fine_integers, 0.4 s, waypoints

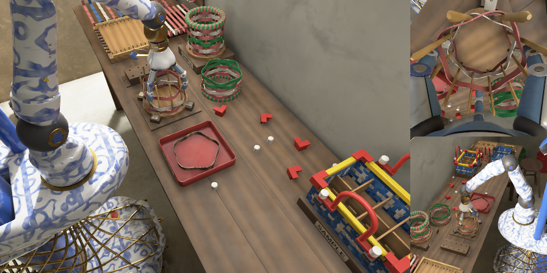R 439 153 103, 2 -4 -100, 91 41 0, 135, tips 0 -79 146, 74 45 144, -53 32 147. Base. Camera 195 -593 757, 29 56 -77, 88 -48 -1
43853,15294,10308,16866,26042,-322,13545,0,-7915,14645,7374,4480,14361,-5278,3203,14721,0,0,0

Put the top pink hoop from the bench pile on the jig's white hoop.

43927,15491,9338,17039,26032,-30,12062,-100,-3516,14945,1174,780,14461,622,601,12921,-18,0,1
